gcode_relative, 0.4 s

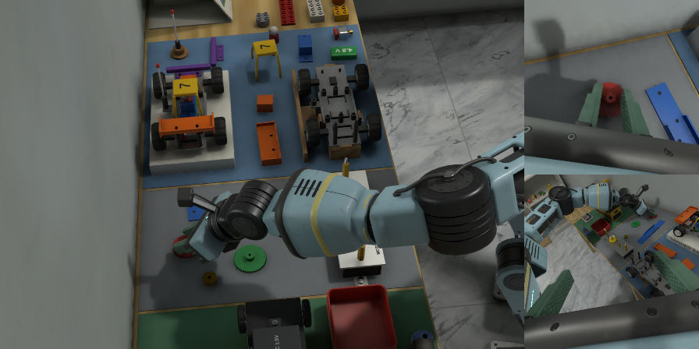R 409 -38 1157, 15 87 -48, 97 -22 -10, 110. L 735 438 804, 67 -14 -73, -21 -98 -1, 26. Base. Camera 373 1171 1887, 18 -63 -75, -97 -23 -5

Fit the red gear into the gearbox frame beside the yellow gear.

T2 G91 G1 X-1.1 Y-0.4 Z3.9 A0.0 B0.0 C0.0 S0.0
